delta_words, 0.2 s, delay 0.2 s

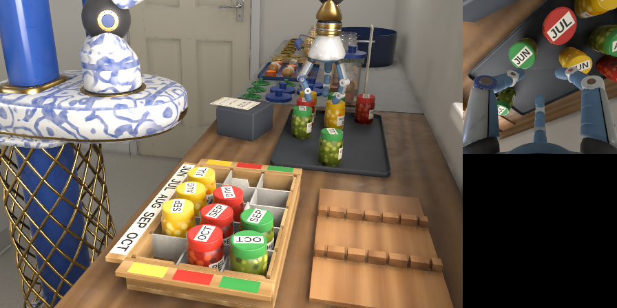R 230 312 1114, 0 100 0, 98 0 19, 58, tips 0 -37 147, 32 19 146, -32 19 147. Base. Camera 427, 0 39 92, 100 0 0

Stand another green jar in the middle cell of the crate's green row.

R right 43 away 90 ccw 7 close 1t500500500i500500500m500500500 B500500500
